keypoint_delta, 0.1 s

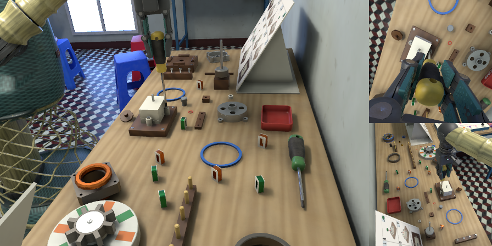R -81 217 743, 1 100 -1, 100 -1 -5, 31. Camera 423, -4 51 86, 100 8 0

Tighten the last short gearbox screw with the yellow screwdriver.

R503502500516501518486501481
